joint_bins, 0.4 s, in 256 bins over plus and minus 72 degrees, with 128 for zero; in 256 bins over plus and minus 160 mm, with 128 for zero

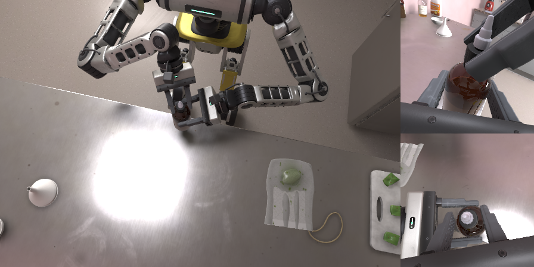R joints 78 18 -54 120 -121 106 55, 422 3 193, 54 30 -79, 49 -87 0, 42. L joints 43 43 -46 125 -109 41 -5, 424 -2 134, 36 -88 -29, -93 -38 0, 60. Torso joints 379. Camera 757 134 1015, -31 -7 -95, -22 98 0

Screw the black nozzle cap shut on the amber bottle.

144 124 118 104 156 131 126 96 128 128 128 128 128 128 129 106 126
